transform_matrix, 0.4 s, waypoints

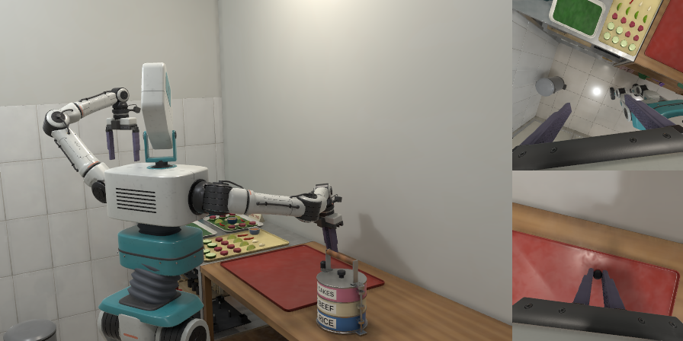R 614 -403 893, 17 -8 -98, -44 -90 0, 21. L 299 395 1285, 0 0 -100, 0 -100 0, 128. Base. Camera -1226 -1109 1568, 86 49 -17, 49 -87 -3
right matrix: 0.882 -0.440 0.169 0.614 -0.432 -0.898 -0.082 -0.403 0.188 0.000 -0.982 0.893; gripper: 0.021
left matrix: 1.000 0.001 0.000 0.299 0.001 -1.000 -0.001 0.395 0.000 0.001 -1.000 1.285; gripper: 0.128
base: 0.000 0.000 0.000

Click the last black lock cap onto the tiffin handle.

right matrix: 0.982 -0.069 0.175 0.497 -0.067 -0.998 -0.013 -0.472 0.175 0.001 -0.985 0.960; gripper: 0.000
left matrix: 1.000 0.001 0.001 0.299 0.001 -1.000 -0.001 0.395 0.001 0.001 -1.000 1.285
base: 0.000 0.000 0.001
